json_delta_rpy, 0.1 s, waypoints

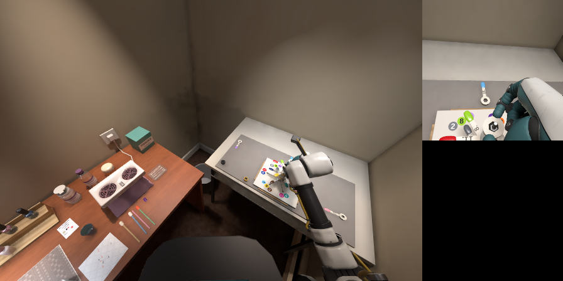R 464 -392 959, 36 23 -90, 48 -88 -3, 13, tips 17 27 107, 17 65 108, 6 44 64, -10 42 58, -22 42 52. Base. Camera 75 -6 1516, 70 -1 -71, -2 -100 0

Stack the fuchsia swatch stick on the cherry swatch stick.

{"arm": {"position": {"x": -0.3, "y": 0.7, "z": -24.9}, "grip": 0.00, "thumb": {"thumb_x": 0.7, "thumb_y": 3.3, "thumb_z": -1.7}, "index": {"index_x": 0.5, "index_y": -5.0, "index_z": -1.9}, "middle": {"middle_x": 0.0, "middle_y": 0.0, "middle_z": -0.1}, "ring": {"ring_x": -0.2, "ring_y": 0.2, "ring_z": -0.1}, "little": {"little_x": 0.4, "little_y": 0.0, "little_z": -0.2}}, "base": {"forward": 0.5, "left": -0.3, "turn_left": 0.0}}
